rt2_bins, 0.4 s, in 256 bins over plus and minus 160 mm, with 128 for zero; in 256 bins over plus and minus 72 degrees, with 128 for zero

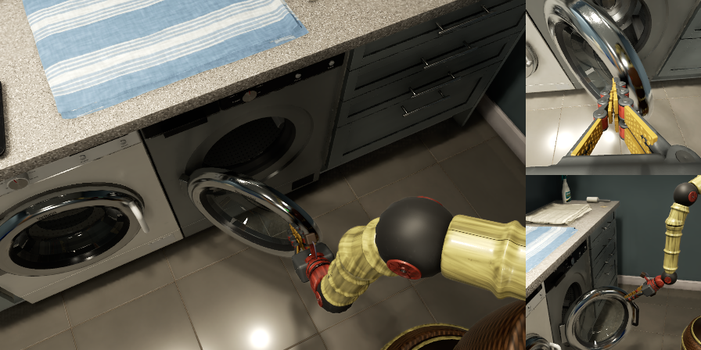R 567 -332 581, 39 -69 -61, -86 -51 3, 0. Camera 566 143 1766, 8 -47 -88, -99 -15 -1

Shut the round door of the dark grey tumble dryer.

0 110 53 127 125 131 130 253
